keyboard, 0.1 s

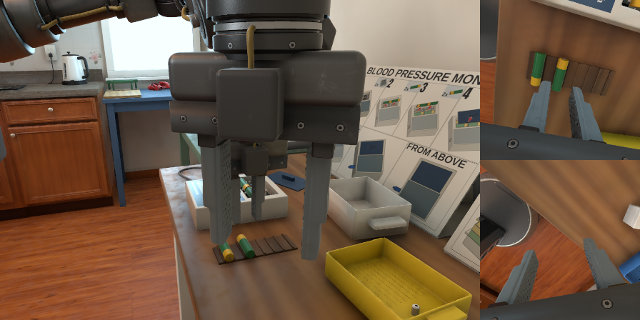R 16 123 210, 0 100 0, 95 0 -31, 54. L 8 239 463, 0 100 1, 95 0 31, 23. Camera 310, 0 32 95, 100 1 0

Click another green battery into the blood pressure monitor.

-
